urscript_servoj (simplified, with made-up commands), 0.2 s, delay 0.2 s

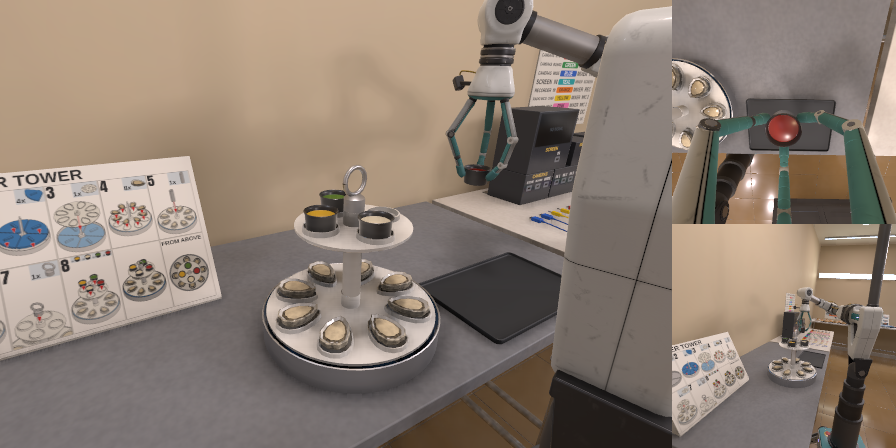R joints 97 88 -73 122 -79 108 -12, 332 -371 1064, 0 0 -100, -68 -73 0, 46, tips 0 -30 199, 26 14 200, -25 15 200. Torso joints 344. Base. Camera 14 366 1253, 65 -66 -38, -71 -71 1
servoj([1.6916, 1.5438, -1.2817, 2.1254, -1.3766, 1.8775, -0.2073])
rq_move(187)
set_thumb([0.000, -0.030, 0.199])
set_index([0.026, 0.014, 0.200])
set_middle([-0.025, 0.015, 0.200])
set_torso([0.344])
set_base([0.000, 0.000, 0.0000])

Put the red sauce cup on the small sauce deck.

servoj([1.7782, 1.2159, -1.2669, 2.1396, -1.2635, 1.9182, 0.1678])
rq_move(209)
set_thumb([0.000, -0.025, 0.198])
set_index([0.018, 0.010, 0.198])
set_middle([-0.018, 0.012, 0.198])
set_base([0.000, 0.000, 0.0003])
